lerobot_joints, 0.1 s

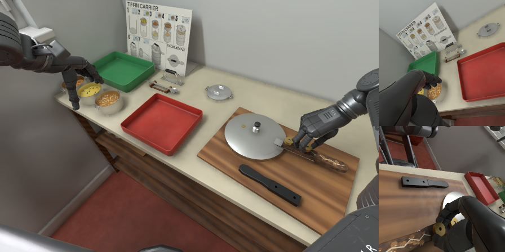R joints 106 52 -102 42 131 -106 -117, 520 -451 873, 1 1 -100, -35 94 0, 19, tips 15 30 124, 23 63 125, 6 64 125, -10 43 56, -22 42 51. L joints 117 52 -72 118 80 -97 64, 467 192 1050, 0 0 -100, -100 0 0, 96, tips 15 12 123, 21 -106 124, 4 -106 125, -13 -107 122, -28 -104 102. Torso joints 185. Base. Camera 118 -206 1368, 64 20 -75, 23 -97 -7
{"right_j1.pos": 105.6, "right_j2.pos": 51.9, "right_j3.pos": -102.1, "right_j4.pos": 41.8, "right_j5.pos": 130.8, "right_j6.pos": -106.0, "right_j7.pos": -117.0, "right_grip.pos": 20, "right_thumb_x.pos": 15.2, "right_thumb_y.pos": 29.5, "right_thumb_z.pos": 123.9, "right_index_x.pos": 23.3, "right_index_y.pos": 63.4, "right_index_z.pos": 124.6, "right_middle_x.pos": 6.3, "right_middle_y.pos": 63.6, "right_middle_z.pos": 124.5, "right_ring_x.pos": -10.0, "right_ring_y.pos": 42.7, "right_ring_z.pos": 55.7, "right_little_x.pos": -22.1, "right_little_y.pos": 41.5, "right_little_z.pos": 50.6, "left_j1.pos": 116.7, "left_j2.pos": 51.8, "left_j3.pos": -72.4, "left_j4.pos": 118.0, "left_j5.pos": 80.4, "left_j6.pos": -97.5, "left_j7.pos": 63.8, "left_grip.pos": 100, "left_thumb_x.pos": 15.1, "left_thumb_y.pos": 12.0, "left_thumb_z.pos": 123.1, "left_index_x.pos": 21.1, "left_index_y.pos": -105.7, "left_index_z.pos": 124.2, "left_middle_x.pos": 4.0, "left_middle_y.pos": -106.2, "left_middle_z.pos": 125.3, "left_ring_x.pos": -12.5, "left_ring_y.pos": -106.9, "left_ring_z.pos": 121.6, "left_little_x.pos": -28.1, "left_little_y.pos": -104.4, "left_little_z.pos": 102.2, "t1.pos": 185.0, "forward.pos": 0.0, "left.pos": 0.0, "turn_left.pos": 0.0}

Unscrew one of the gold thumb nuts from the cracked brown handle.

{"right_j1.pos": 105.9, "right_j2.pos": 50.9, "right_j3.pos": -102.2, "right_j4.pos": 40.9, "right_j5.pos": 130.0, "right_j6.pos": -108.0, "right_j7.pos": -118.4, "right_grip.pos": 4, "right_thumb_x.pos": 15.9, "right_thumb_y.pos": 43.5, "right_thumb_z.pos": 119.9, "right_index_x.pos": 22.4, "right_index_y.pos": 59.7, "right_index_z.pos": 123.6, "right_middle_x.pos": 6.3, "right_middle_y.pos": 58.9, "right_middle_z.pos": 122.6, "right_ring_x.pos": -10.2, "right_ring_y.pos": 42.7, "right_ring_z.pos": 55.6, "right_little_x.pos": -21.6, "right_little_y.pos": 41.5, "right_little_z.pos": 51.0, "left_j1.pos": 116.8, "left_j2.pos": 51.8, "left_j3.pos": -72.3, "left_j4.pos": 118.1, "left_j5.pos": 80.5, "left_j6.pos": -97.5, "left_j7.pos": 63.9, "left_grip.pos": 100, "left_thumb_x.pos": 15.1, "left_thumb_y.pos": 12.0, "left_thumb_z.pos": 123.1, "left_index_x.pos": 21.1, "left_index_y.pos": -105.7, "left_index_z.pos": 124.2, "left_middle_x.pos": 4.0, "left_middle_y.pos": -106.2, "left_middle_z.pos": 125.3, "left_ring_x.pos": -12.5, "left_ring_y.pos": -106.9, "left_ring_z.pos": 121.6, "left_little_x.pos": -28.1, "left_little_y.pos": -104.4, "left_little_z.pos": 102.2, "t1.pos": 185.3, "forward.pos": 0.1, "left.pos": 0.0, "turn_left.pos": 0.0}
